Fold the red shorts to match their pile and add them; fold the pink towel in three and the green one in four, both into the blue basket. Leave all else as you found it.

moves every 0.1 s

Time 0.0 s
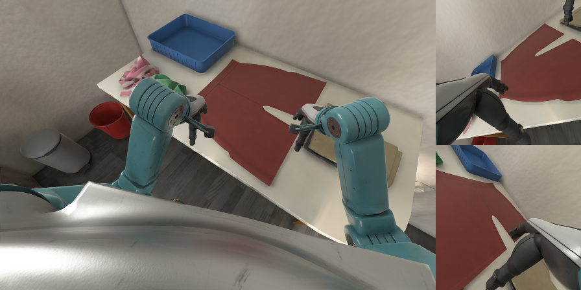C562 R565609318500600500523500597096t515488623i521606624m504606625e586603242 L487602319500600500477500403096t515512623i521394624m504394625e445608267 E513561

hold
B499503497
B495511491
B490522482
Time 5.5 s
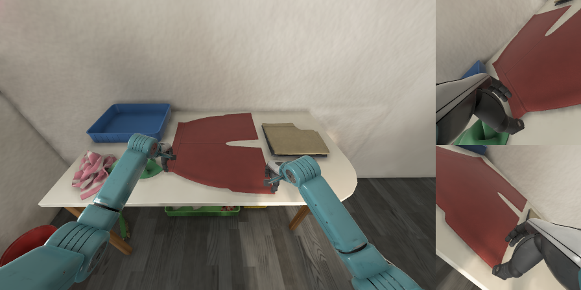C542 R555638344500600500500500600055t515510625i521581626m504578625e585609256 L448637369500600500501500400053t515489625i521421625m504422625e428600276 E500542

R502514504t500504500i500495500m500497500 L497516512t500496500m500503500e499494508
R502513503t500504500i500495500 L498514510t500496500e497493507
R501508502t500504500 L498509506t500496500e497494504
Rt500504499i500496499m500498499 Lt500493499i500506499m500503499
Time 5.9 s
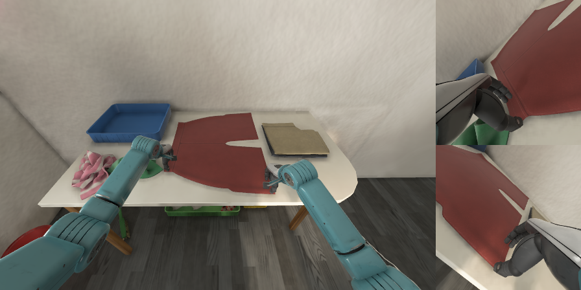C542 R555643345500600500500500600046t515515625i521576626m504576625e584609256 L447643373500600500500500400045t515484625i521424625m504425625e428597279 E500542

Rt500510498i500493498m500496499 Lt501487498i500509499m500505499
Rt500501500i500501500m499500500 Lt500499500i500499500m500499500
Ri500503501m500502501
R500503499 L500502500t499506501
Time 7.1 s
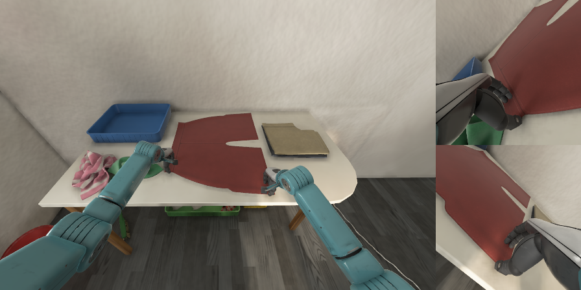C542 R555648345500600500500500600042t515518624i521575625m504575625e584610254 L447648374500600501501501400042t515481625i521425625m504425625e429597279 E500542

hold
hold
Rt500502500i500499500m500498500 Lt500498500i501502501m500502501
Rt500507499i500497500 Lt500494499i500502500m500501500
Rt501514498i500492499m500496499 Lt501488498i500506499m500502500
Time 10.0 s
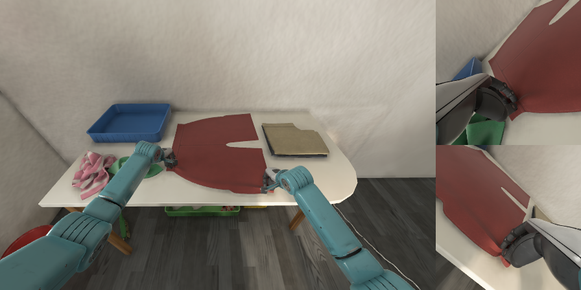C542 R555648345500600500500500600000t514545621i522556624m504557623e583610254 L447648374500600500500500400000t520457622i528443624m505443623e429597279 E500542

Rm501490496 Lt501471483
Ri498478489m501489495 Lm500509496
Lt501470483
Rt506527485 Li492521490m500509496
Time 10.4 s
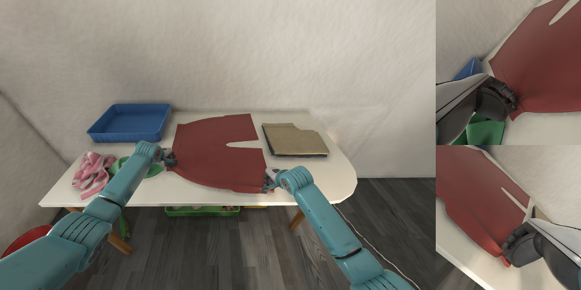C542 R555648345500600500500500600000t512546620i521556624m505557624e583610254 L447648374500600500500500400000t520456622i527442624m504443623e429597279 E500542

Ri498478489 Li492522490
hold
Lm501509496
Lt502470483i494523489m501509496
Li495524489
Lm500509496
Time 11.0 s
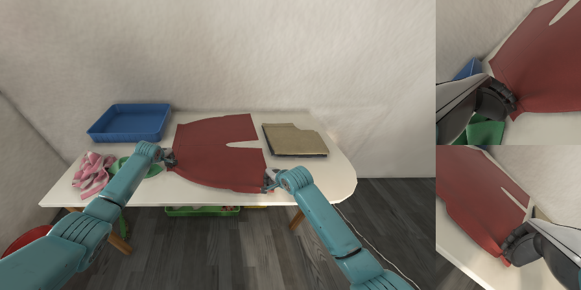C542 R555648345500600500500500600000t513546621i522554624m505558624e583610254 L447648374500600501500501400000t518456622i524442625m505444623e429597279 E500542

hold
Li498525488m500509496
Lt504469483
R501498500 L499500499
R501492499 L499495498i499526488m501509496
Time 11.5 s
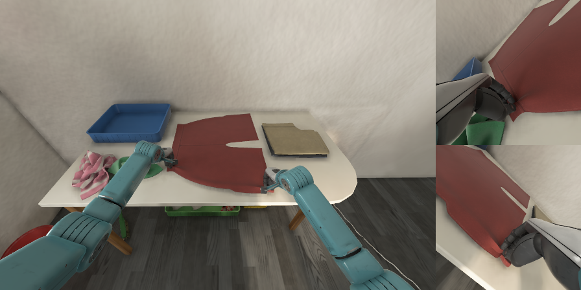C542 R555648345500600500500500600000t513546621i522554624m505558624e583610254 L447648374500600500500500400000t516456622i521441625m504445623e429597279 E500542

R501487499 L499491498t504469482
R500485499t507527485m499488495 L500488498i499527487m501510495
R500485497i497480490 L500489496
R501487494 L500490493
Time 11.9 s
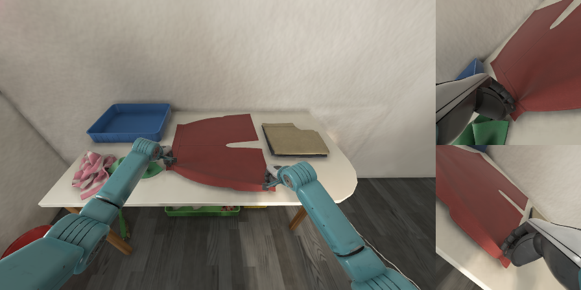C542 R555642344500600500500500600000t512547621i522553623m504557625e584610255 L447644372500600500500500400000t516455622i521441626m504445624e428597278 E500542

R501488489t507527484i497480490m501487494 L500491488
R501488485i498479489 L500491484
R501488480 L500492480
R502489477t508528484 L501493477
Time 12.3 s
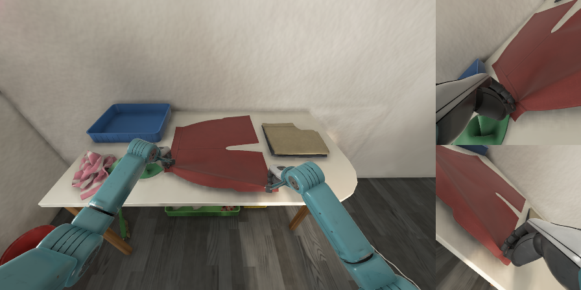C542 R555637338500600500500500600000t512547621i521552624m503557625e586610251 L447640366500600500500500400000t516455622i521441626m504445623e424601273 E500542

R502492481 L501495481
R500496490 Lt504469482
Rm502487494 L500500498
hold
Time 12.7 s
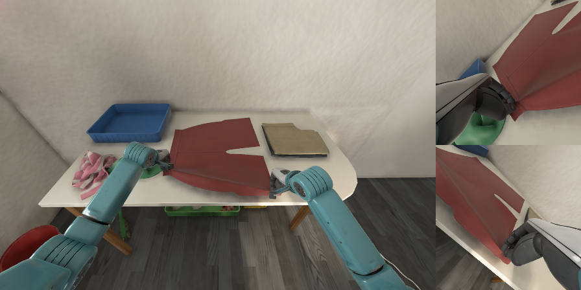C542 R555635333500600500500500600000t512547621i521553624m504557625e588611248 L447639361500600500500500400000t516455622i521441626m504445623e423603269 E500542

hold
Rm500486493
hold
hold
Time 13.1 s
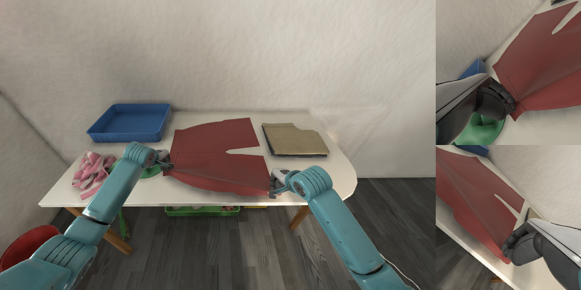C542 R555635333500600500500500600000t511547621i521553624m503557625e588611248 L447639361500600500500500400000t516455622i521441626m504445623e423603269 E500542

Ri499479489
R501500498 L500499498
R501499488 L500499489
R501498477 L500499479
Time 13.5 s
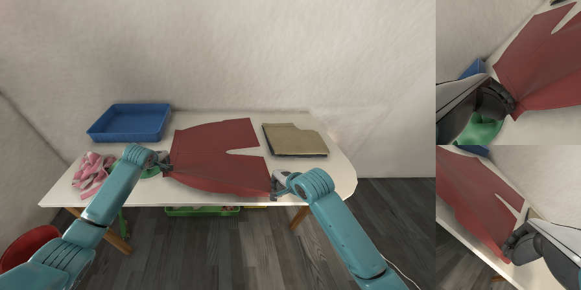C542 R555635330500600500500500600000t511547621i521552624m503557625e588611246 L447638358500600500500500400000t516455622i521441626m504445623e422604268 E500542

R501497472 L500499474
R501497472 L500499473
R501497472 L500499474
R500497472 L500499474
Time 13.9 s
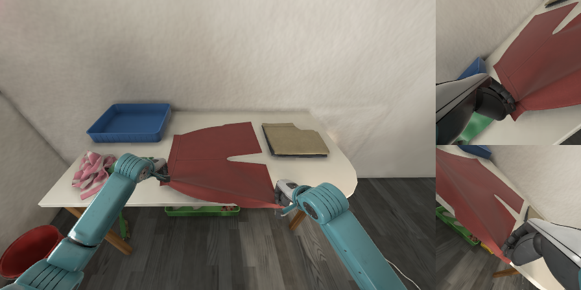C542 R556633318500600500500500600000t511547621i521552624m503557625e591612237 L448638347500600501500501400000t516455622i521441626m504445623e418607259 E500542

R500498471 L500499473
R501498472 L500499473
R501497472 L500499474
R501497472 L501499474
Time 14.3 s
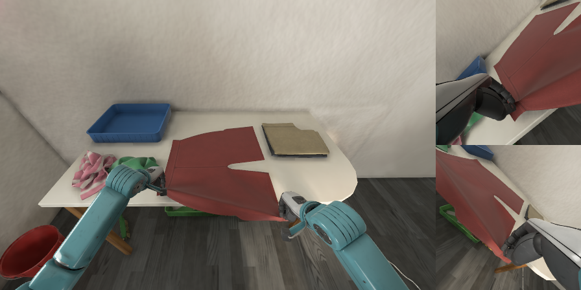C542 R556632306500600500500500600000t511547621i521552624m503557625e594611227 L448637336500600501500501400000t516455622i521441626m504445623e415610250 E500542

R500497472e509495477 L501499473
R500498473e509494478 L500499473
R500499480 L500499474
R501500491 L500499476
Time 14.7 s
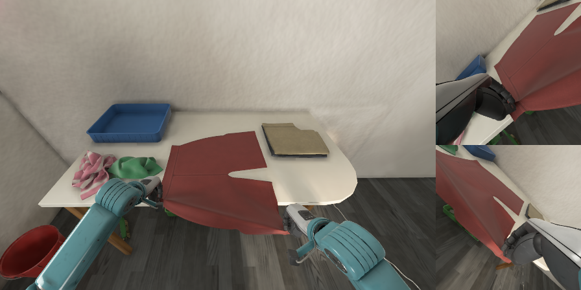C542 R556631297500600500500500600000t511547621i520552624m503557625e597609218 L448637324500600501500501400000t516455622i521441626m504445623e413611241 E500542

L500499485
L500500494
hold
hold
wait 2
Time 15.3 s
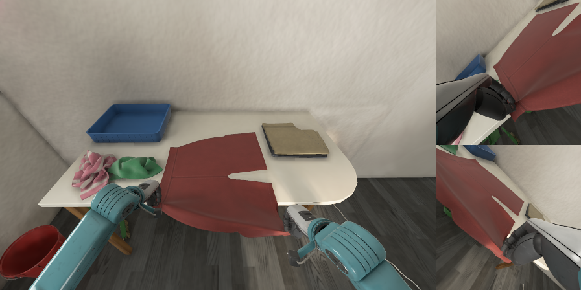C542 R556632296500600500500500600000t511547621i520551623m503557625e597609218 L448637322500600500500500400000t516455622i521441626m504445623e412612238 E500542

hold
R500491509 L500496503499500500500
R500482518 L500491505
R500477523 L500490507498500500500
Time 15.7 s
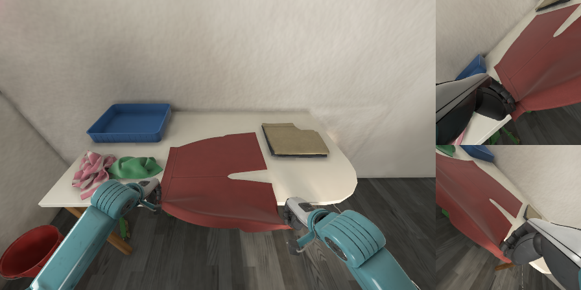C542 R556627301500600500500500600000t511547621i520551623m503557625e596610223 L448635323500600499500499400000t516455622i521441626m504445623e412611240 E500542

R499476523 L500489507498500500500
R499476523 L500489507498500500500
R500476523 L500490507498500500500
R500476523 L500490508498500500500
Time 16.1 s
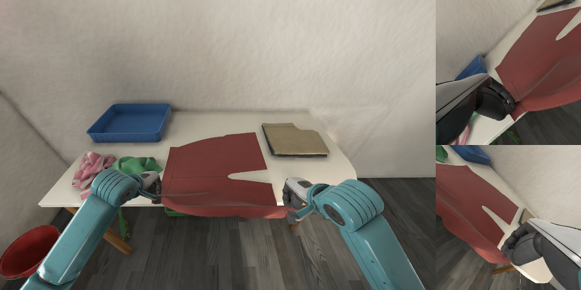C542 R556617311500600500500500600000t511547621i520551623m503557625e594611239 L448630326500600496500496400000t516455622i521441626m504445623e413610246 E500542

R500475523 L499490508498500500500
R500474524 L499490508497500500500
R500473524 L500490509496500500500
R500473524 L500490509496500500500
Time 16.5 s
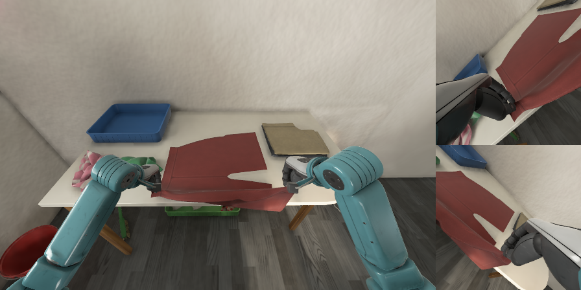C542 R556606321500600500500500600000t511547621i520551623m503557625e590607255 L448626329500600491500491400000t516455622i521441626m504445623e414609253 E500542

R500473524 L500490509496500500500
R499473524501500500500 L499490510496500500500
R500472524 L500489510496500500500
R500472524e497478532 L500490510496500500500
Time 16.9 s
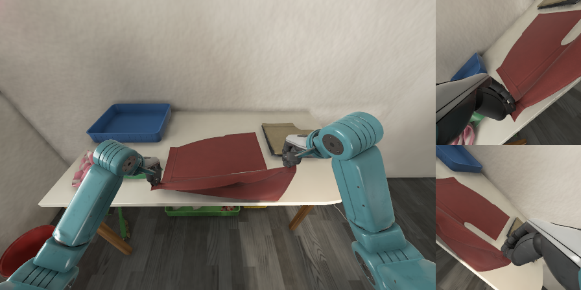C542 R556594331500600500500500600000t511547621i520551623m503557625e587601269 L448622333500599486500486401000t516455622i521441626m504445623e416606260 E500542

R500473523e504474529 L500491510496500500500
R500482514e506481518 L500494507
R501493505 L500497502499500500500
hold
